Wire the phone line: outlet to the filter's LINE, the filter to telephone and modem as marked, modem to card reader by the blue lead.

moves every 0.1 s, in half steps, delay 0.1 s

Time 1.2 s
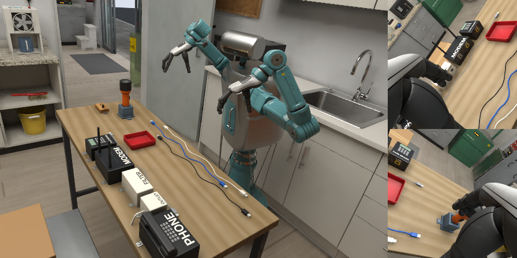C527 R488594580500600500402500478096t515488623i521606624m504606625e505563656 L547599486500600500598500522096t515512623i521394624m504394625e612608481

hold
R502494501 L502496501
R502482501e503488499 L502484501e490492497
R504466500e507476500 L504468500e489480496
R504454500499500502500e510466499 L504452500499500502500e489464496
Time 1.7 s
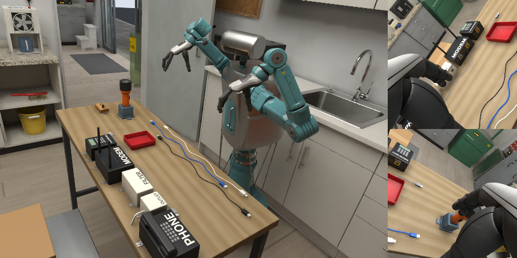C527 R488591580500600500402500478096t515488623i521606624m504606625e505562656 L547596486500600500598500522096t515512623i521394624m504394625e611608481

R503446502e513460498 L503446499e489456496
R500446500e515456497 L499446502e494450499
R500454500e513458498 L499454502e504452500
R500456500e512460500 L500456500e506452501
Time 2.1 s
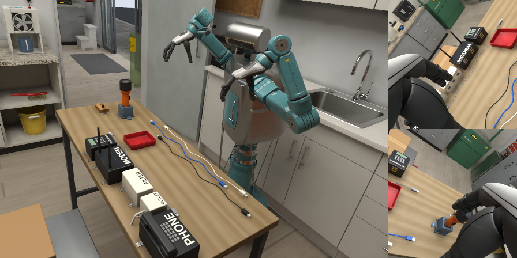C527 R489580580499600500402499478096t515488623i521606624m504606625e508554656 L548586487499600500598501522096t515512623i521394624m504394625e609599480

R498458499e512460500 L500456500e506454501
R498458499e513460498 L498456499e506452501
R498462499e510462499 L498460499e508456502
R498460499e510462499 L498460499e506454501
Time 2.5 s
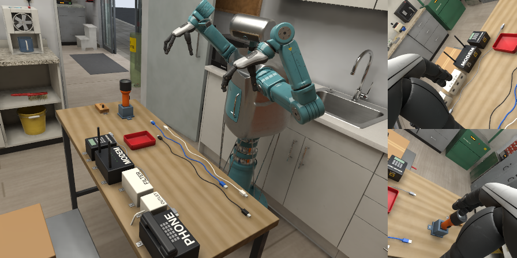C527 R489571580499600500402499478096t515488623i521606624m504606625e511545656 L548576486499600500598501522096t515512623i521394624m504394625e610589480

R498460499e510462499 L498458499e506454501
R497462501e509464501 L497462501e506456501
R497472501e504468500 L497472501e508466502
R496488500501500498500e502480501 L498488499501500498500
